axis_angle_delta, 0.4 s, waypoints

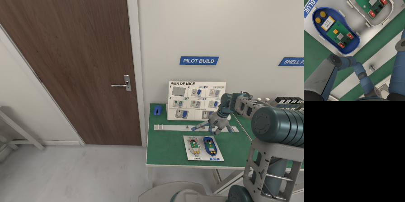R 409 -297 71, 1 5 -100, 98 -18 0, 0, tips 0 -8 158, 121 0 141, 0 9 158, -121 0 141. Base. Camera 24 150 705, 76 -11 -64, -15 -99 0

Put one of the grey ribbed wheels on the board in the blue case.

position: 6.6 -0.7 -0.6; rotation: -0.41 -0.28 -0.87 0.3; gripper: 2.9; thumb: 0.0 -1.7 0.0; index: 0.3 0.0 -0.3; middle: 0.0 1.4 0.0; ring: -0.3 0.0 -0.2
base: 0.0 0.0 0.0
